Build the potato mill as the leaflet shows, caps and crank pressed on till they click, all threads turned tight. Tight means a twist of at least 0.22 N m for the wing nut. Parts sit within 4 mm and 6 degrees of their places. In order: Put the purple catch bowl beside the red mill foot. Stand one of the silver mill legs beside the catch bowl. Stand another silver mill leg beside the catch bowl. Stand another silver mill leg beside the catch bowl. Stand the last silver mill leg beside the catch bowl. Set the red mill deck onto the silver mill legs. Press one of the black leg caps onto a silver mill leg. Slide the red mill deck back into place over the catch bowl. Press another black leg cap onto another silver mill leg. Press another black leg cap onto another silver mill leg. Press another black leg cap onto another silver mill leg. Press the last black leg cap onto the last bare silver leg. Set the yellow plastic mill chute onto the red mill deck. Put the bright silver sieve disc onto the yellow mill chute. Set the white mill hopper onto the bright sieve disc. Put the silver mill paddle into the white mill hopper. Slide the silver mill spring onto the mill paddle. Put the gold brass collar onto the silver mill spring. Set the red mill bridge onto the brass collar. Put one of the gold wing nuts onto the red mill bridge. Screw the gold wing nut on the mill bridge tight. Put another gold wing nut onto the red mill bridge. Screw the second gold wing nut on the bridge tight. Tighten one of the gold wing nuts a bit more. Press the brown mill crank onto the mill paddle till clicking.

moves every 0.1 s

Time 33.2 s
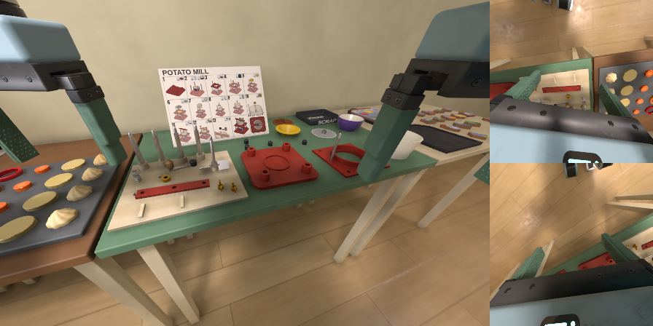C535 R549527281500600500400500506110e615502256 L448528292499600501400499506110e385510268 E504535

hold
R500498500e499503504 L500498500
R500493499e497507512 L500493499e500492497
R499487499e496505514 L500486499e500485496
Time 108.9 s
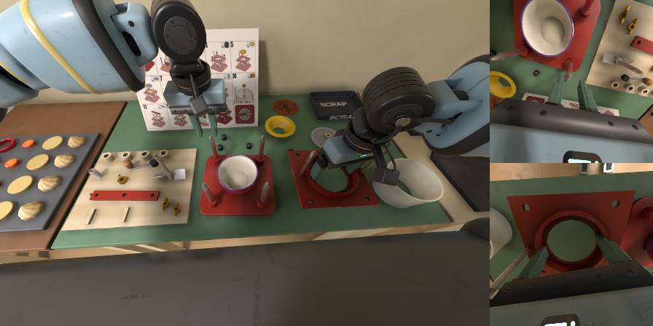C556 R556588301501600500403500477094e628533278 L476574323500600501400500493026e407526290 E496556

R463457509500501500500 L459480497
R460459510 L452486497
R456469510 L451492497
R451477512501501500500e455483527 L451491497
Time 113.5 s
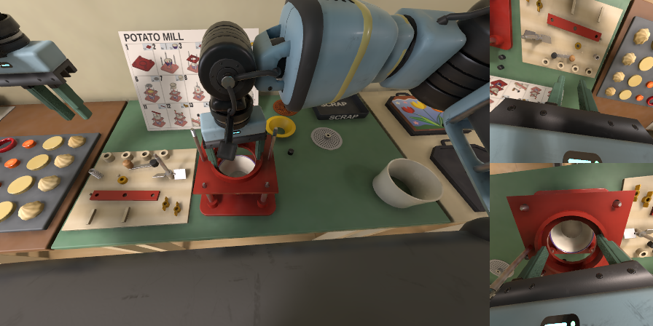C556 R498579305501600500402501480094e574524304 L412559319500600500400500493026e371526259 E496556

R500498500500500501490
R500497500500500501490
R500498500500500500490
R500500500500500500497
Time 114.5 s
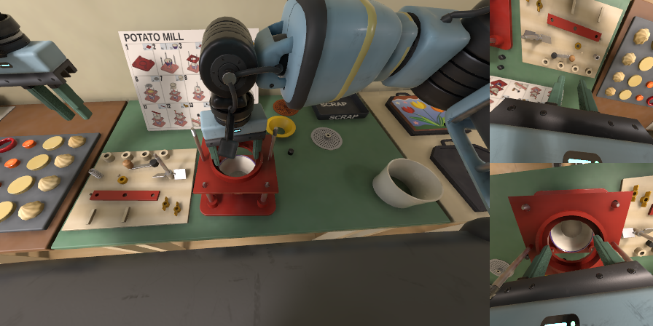C556 R498577305500600500402500480081e574523304 L412559319500600500400500493026e371526259 E496556

R504473515500509500500
R507479528500518499484
R509493539501526499500e503494498
R511507545501531500488e503501500 L500500501
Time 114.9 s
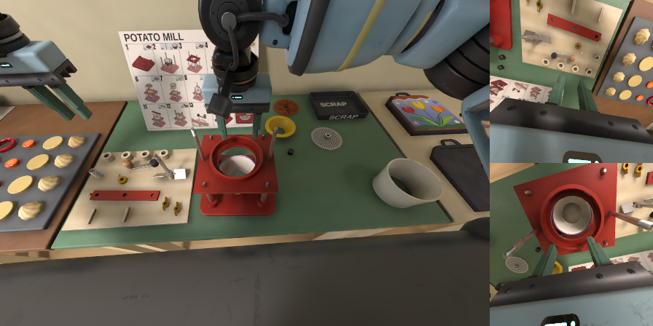C556 R500569316501600500400501505058e575518303 L412559319500600500400500493026e371526259 E496556

R512515547500532500500e500508502
R512518545500530500491e499509502
R510526539501526500500
R508533531502521500500
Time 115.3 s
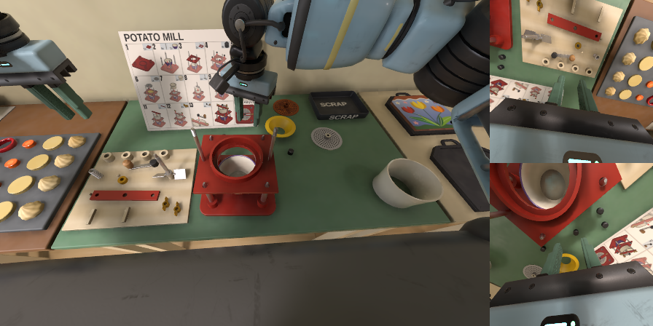C556 R505577335500600499413501549037e575523304 L412559320500600500400500493026e371526259 E496556

R505542519501513500500
R502545509500505500500
R500539503500501500500
R500527500501500500500
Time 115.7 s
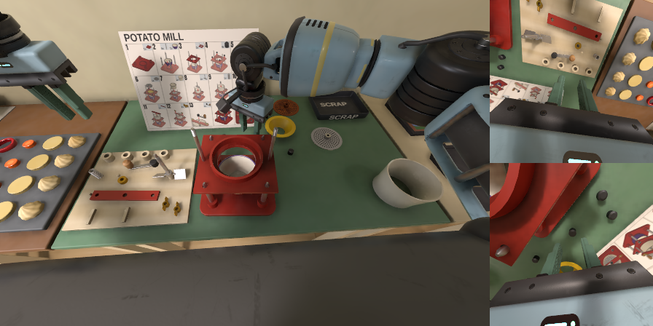C556 R506595341500600499419501559037e573533305 L412559320500600500400500493026e371526259 E496556

R500514499
R500504500
R500500500
hold
hold
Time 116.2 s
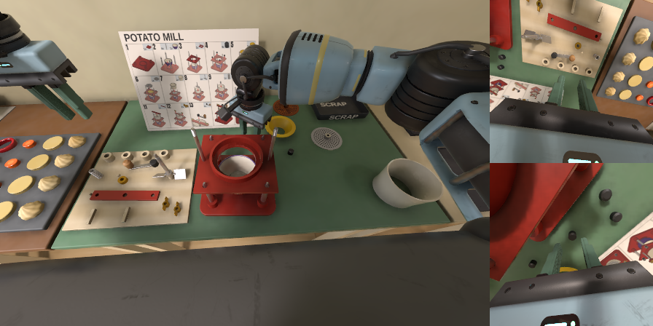C556 R506599341501600500419500559037e573534306 L412559320500600500400500493026e371526259 E496556

R499511500
R498522500
R498526500500500501500
R499522501
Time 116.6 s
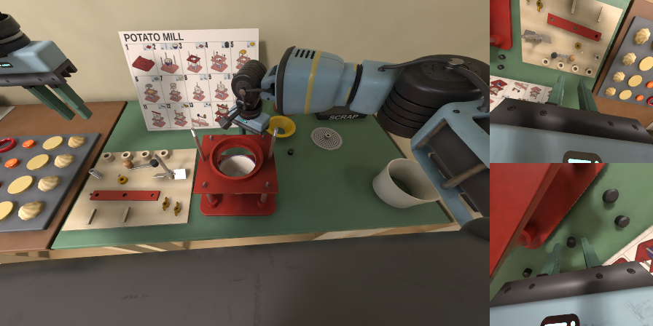C556 R506608341500600500419500559037e573539306 L412559320500600500400500493026e371526259 E496556

R500514500
R500504500
hold
R500499500500500500463
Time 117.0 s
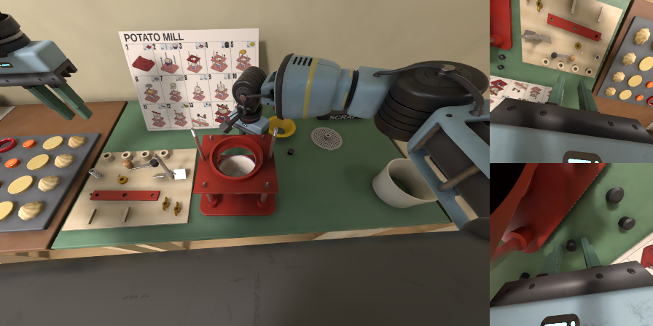C556 R506610341500600500419500559036e572541306 L412559320500600500400500493026e371526259 E496556

hold
R500500500
hold
hold
hold
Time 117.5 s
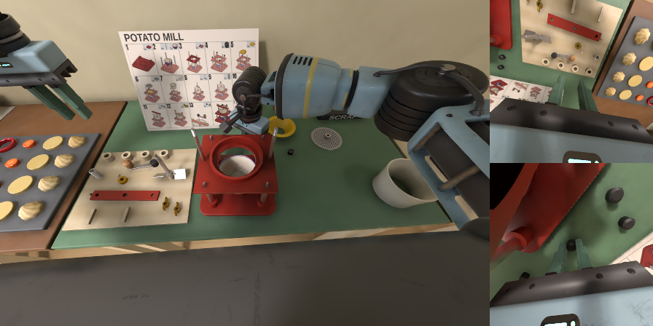C556 R506610341500600500419500559018e572540306 L412559320500600500400500493026e371526259 E496556

R500488500
R500474499
R502461497500498500500
R504454493500496500500e508473498
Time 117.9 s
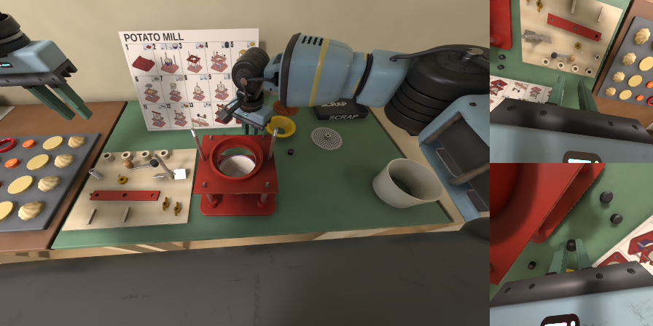C556 R506597340499600500418499557018e574535306 L412559320500600500400500493026e371526259 E496556

R505451489500491500500e511470496
R507454485499487500500
R509454481499484500500
R511457478499482499500
